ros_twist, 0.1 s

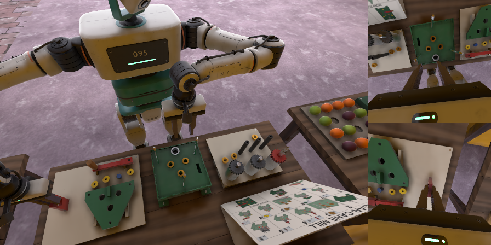R 408 -454 76, 0 0 -100, -10 -100 0, 11. L 379 76 235, 1 0 -100, -11 -99 -1, 49. Base. Camera 688 -46 760, -54 22 -81, 35 94 2

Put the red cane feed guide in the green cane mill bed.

right_twist: {linear: {x: 0.000, y: 0.000, z: 0.000}, angular: {x: 0.00, y: 0.00, z: 0.00}}
right_gripper: {position: 0.000}
left_twist: {linear: {x: 0.098, y: 0.213, z: 0.003}, angular: {x: 0.00, y: 0.00, z: 0.00}}
left_gripper: {position: 0.032}
cmd_vel: {linear: {x: 0.000, y: 0.000}, angular: {z: 0.00}}
